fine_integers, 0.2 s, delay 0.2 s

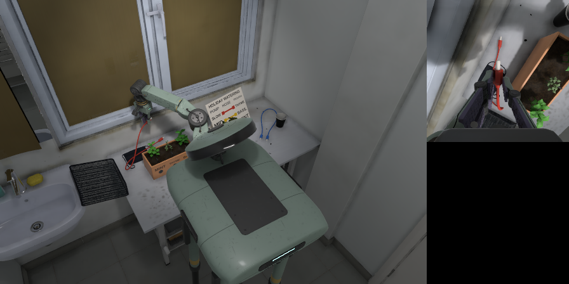R 874 56 239, 11 -6 -99, -84 -53 -6, 16. Base. Camera -513 382 1404, 63 -34 -70, -48 -88 0
87358,5566,23931,27438,-15156,2003,1603,0,0,0

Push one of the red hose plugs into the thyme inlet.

82990,9848,32092,29000,-11892,2124,10,-4,-2,0
